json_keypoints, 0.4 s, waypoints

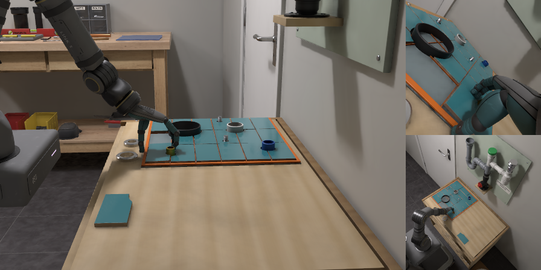R 431 113 36, 12 -4 -99, 99 -3 12, 65, tips 14 -2 105, 18 75 105, 4 75 105. Base. Camera 482 -928 406, 5 95 -31, 100 -6 0
{"arm": {"points": [417.3, 118.1, 154.9, 389.1, 114.3, 30.9, 473.4, 111.7, 40.8], "thumb": [14.0, -2.5, 104.7], "index": [18.4, 75.2, 105.1], "middle": [3.6, 75.1, 105.4]}, "base": [0.0, 0.0, 0.000]}

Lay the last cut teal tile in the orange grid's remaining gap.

{"arm": {"points": [411.0, 119.1, 154.1, 383.1, 115.0, 30.4, 465.1, 113.2, 39.5], "thumb": [13.1, 1.6, 104.8], "index": [18.4, 76.4, 105.1], "middle": [3.6, 76.3, 105.4]}, "base": [0.1, 0.0, 0.000]}
